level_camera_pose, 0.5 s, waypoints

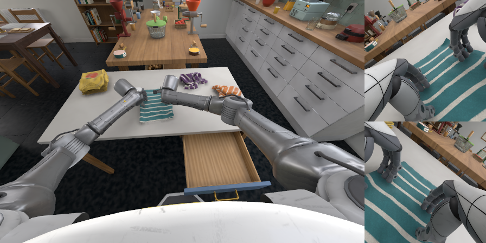R -122 587 628, -8 100 -1, -29 -1 96, 40, tips 14 23 134, 25 78 135, 7 79 135, -12 79 131. L -257 586 605, 9 100 1, 5 1 -100, 39, tips 14 -23 134, 25 -78 135, 7 -79 135, -12 -79 131. Base. Camera 1412, 0 80 60, 100 0 0
R469647407492600499471499596040t500500500i500500500m500500500r500500500 L436647401509600501505501400039t500500500i500500500m500500500r500500500 B500500500

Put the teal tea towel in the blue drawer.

R469649407492600499471499596040 L436648401509600502505502400040m500501500
